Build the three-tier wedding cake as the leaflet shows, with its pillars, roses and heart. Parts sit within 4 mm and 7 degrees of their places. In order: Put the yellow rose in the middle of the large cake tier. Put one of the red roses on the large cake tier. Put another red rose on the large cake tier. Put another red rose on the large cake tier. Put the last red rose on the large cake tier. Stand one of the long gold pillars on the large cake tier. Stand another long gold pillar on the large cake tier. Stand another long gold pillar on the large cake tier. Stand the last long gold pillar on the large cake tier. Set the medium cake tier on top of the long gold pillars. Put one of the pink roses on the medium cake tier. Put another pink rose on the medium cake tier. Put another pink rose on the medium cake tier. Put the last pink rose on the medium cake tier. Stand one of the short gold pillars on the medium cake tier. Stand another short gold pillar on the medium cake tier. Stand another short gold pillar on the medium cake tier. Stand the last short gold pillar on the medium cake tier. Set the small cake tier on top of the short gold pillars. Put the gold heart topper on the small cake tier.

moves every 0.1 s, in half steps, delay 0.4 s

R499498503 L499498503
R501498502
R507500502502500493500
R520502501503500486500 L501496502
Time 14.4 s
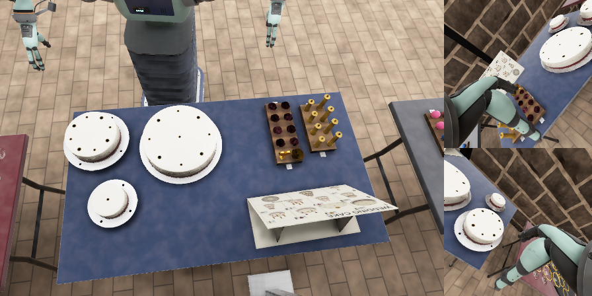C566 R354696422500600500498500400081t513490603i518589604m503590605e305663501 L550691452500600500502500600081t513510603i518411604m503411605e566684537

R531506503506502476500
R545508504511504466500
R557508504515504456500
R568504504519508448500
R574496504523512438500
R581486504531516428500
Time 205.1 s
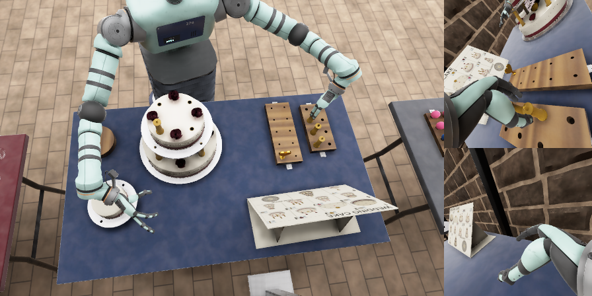C566 R449735304581551529533500406081t513499604i518579605m503628586e390723384 L609751405500600500562500578033t513484605i518438606m503438605e589721483

Lt500495500i500507500m500506500
Lt500495500i500507500m500506500
Lt500499499i500503499m500506499
Lm500506500
Lt500499499m500503500
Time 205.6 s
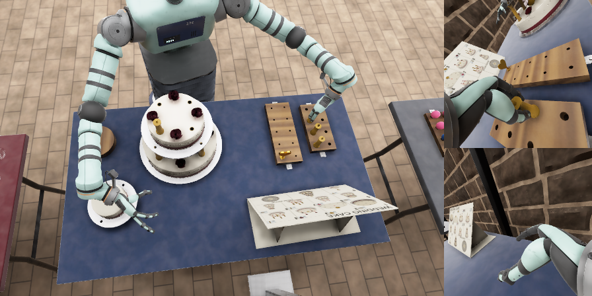C566 R450735304581551529533500406081t513499604i518579605m503628586e390723384 L609757406500600500562500578018t513477605i518448606m503446606e588724483

Lt501490498i500507498m500500499
Lt501485496i500510497m500501498
Lt501484496i499510497m500502498
Li499510497m500504499
L499494503i499511497
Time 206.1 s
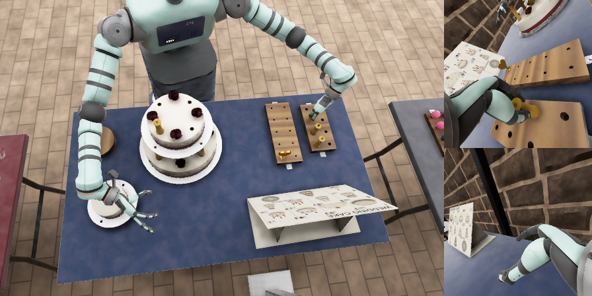C566 R450735304581551529533500406081t513499604i518579605m503628586e390723384 L609757406500600500562500578014t513478605i518450605m503451606e588723483

Lm501504498
Li499512496
hold
Lt502485496m500504498
L499484503m500505498
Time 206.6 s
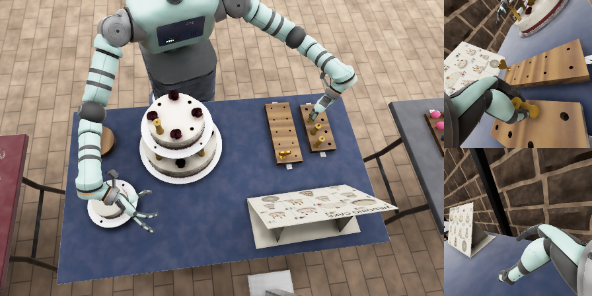C566 R450735304581551529533500406081t513499604i518579605m503628586e390723384 L609756406500600500562500578012t512475604i518451606m503450605e588723483

L499462503t502484495
L484440498i498512495
L457424489t503484495
L433424481t503483495
L415438474t503482495i499514495e501490487
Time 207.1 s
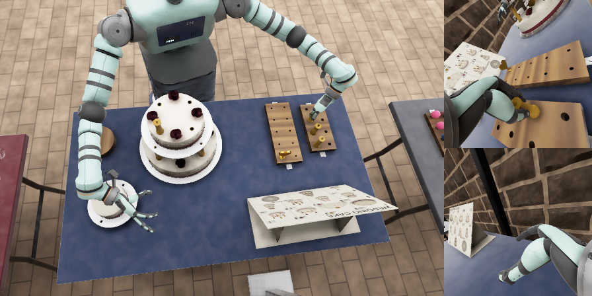C566 R450735304581551529533500406081t513499604i518579605m503628586e390723384 L609753406500600500562500578012t512476605i519451606m504450605e589722484

L406450472t502482494e498498477
L403452471
L403452471
L403450471
L403452471
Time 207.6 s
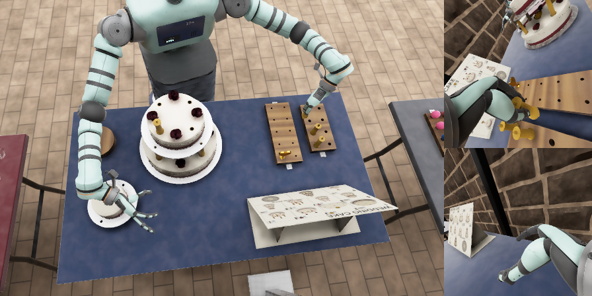C566 R449735304581551529533500406081t513499604i518579605m503628586e390723384 L591736400501600500562499579012t513475605i517451606m504450605e591717483

L402452469e487486443
L402450469e483486438
L403450471e482480436
L406452472e479476433
L403450471e473474429
